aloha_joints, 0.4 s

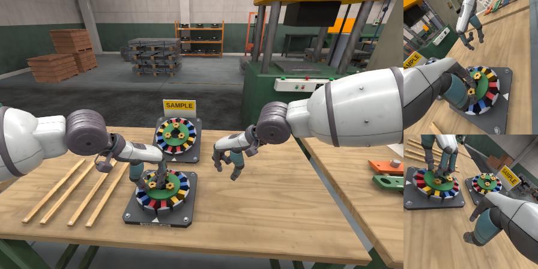R joints 143 39 -125 110 84 -30 24, 719 -46 75, 0 0 -100, 64 76 0, 22, tips 22 29 153, 22 87 155, 9 55 93. L joints 123 66 -100 122 80 -47 12, 645 191 78, 0 0 -100, -68 74 0, 15, tips 24 -37 152, 35 -72 154, 7 -72 153. Torso joints 396. Base. Head 4 32. Camera 239 7 519, 85 6 -53, 7 -100 0
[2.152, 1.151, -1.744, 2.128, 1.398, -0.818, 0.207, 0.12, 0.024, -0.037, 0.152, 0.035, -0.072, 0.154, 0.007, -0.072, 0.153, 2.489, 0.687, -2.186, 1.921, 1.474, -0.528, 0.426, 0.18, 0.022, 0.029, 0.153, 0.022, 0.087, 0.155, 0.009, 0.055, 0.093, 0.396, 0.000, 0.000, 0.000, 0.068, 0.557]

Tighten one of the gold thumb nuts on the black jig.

[2.143, 1.129, -1.729, 2.038, 1.724, -0.828, -0.306, 0.00, 0.023, -0.069, 0.140, 0.030, -0.053, 0.147, 0.007, -0.059, 0.147, 2.490, 0.689, -2.186, 1.923, 1.474, -0.528, 0.426, 0.18, 0.022, 0.028, 0.153, 0.022, 0.086, 0.155, 0.009, 0.055, 0.093, 0.396, 0.000, 0.000, 0.000, 0.068, 0.558]
